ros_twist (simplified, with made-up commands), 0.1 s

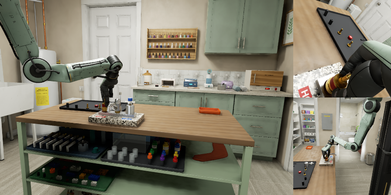R 523 -177 917, 1 0 -100, 70 71 0, 17, tips 19 31 148, 21 80 150, 8 54 76, -13 52 68. Base. Camera -400 -786 1143, 92 35 -17, 36 -93 2

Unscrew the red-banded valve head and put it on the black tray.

twist: {linear: {x: -0.005, y: 0.005, z: 0.002}, angular: {x: -0.04, y: -0.08, z: 1.69}}
gripper: {position: 0.001}
thumb: {thumb_x: 0.000, thumb_y: 0.000, thumb_z: 0.000}
index: {index_x: 0.000, index_y: 0.000, index_z: 0.000}
middle: {middle_x: 0.000, middle_y: 0.000, middle_z: 0.000}
ring: {ring_x: 0.000, ring_y: 0.000, ring_z: 0.000}
cmd_vel: {linear: {x: 0.000, y: 0.000}, angular: {z: 0.00}}
